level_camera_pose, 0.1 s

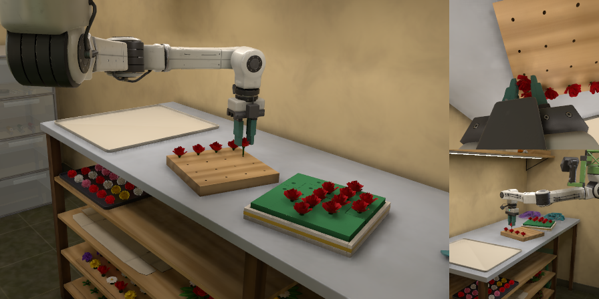R 73 407 1239, 0 100 0, -89 0 -46, 28. Base. Camera 484, 1 33 94, 100 -4 0
R518602560500600500411500454028 B500500500

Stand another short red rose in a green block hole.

R520594556500600500413500451027
